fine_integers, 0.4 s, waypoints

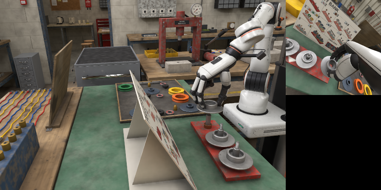R 478 321 134, -1 -1 -100, 100 -4 0, 46, tips 22 33 176, 34 100 178, 9 101 178, -15 61 80, -31 59 72. Base. Camera 854 1090 501, -12 -92 -37, -99 14 -3
47775,32079,13439,22597,21801,-136,4608,2218,3296,17642,3395,9967,17791,854,10100,17780,-1462,6111,7952,-3126,5950,7242,0,0,0

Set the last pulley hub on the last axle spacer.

47887,31936,11204,22596,21803,-130,3151,2525,6308,16836,3195,8401,17401,814,8646,17340,-1497,6161,7912,-3061,5940,7243,14,-6,-3
